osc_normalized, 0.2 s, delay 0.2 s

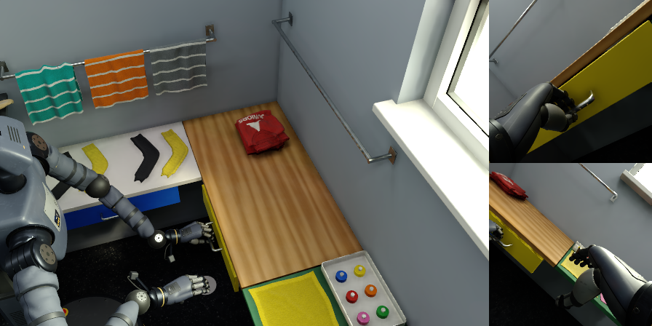R 480 -266 932, 41 11 -91, 88 22 42, 80, tips 15 -1 124, 21 94 125, 4 94 125, -13 95 121, -28 96 107. L 618 60 713, 64 0 -77, -77 0 -64, 2, tips 16 -40 124, 22 -57 124, 3 -57 125, -12 -59 121, -27 -56 109. Base. Camera 401 -1091 2397, 21 66 -73, 95 -31 -1

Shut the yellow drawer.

[0.000, 0.000, 0.000, 0.000, 0.000, 0.000, -0.67, 0.000, 0.000, 0.000, 0.000, 0.000, 0.000, 0.000, 0.000, 0.000, 0.000, 0.000, 0.000, 0.000, 0.000, 0.000, -0.002, 0.000, 0.000, 0.000, 0.000, 0.000, 1.00, 0.003, -0.006, 0.001, 0.000, 0.000, 0.000, 0.000, 0.000, 0.000, -0.002, -0.009, 0.006, 0.000, 0.000, 0.000, 0.000, 0.000, 0.000]
